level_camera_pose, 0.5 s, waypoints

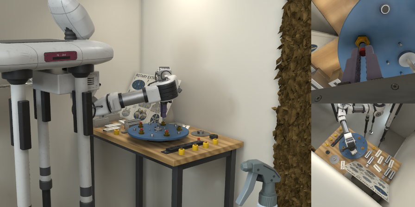R 46 494 2153, 0 100 0, 37 0 -93, 10. Base. Camera 595, 0 20 98, 100 -1 0
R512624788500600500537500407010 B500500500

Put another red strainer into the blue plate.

R512627788500600500537500407000
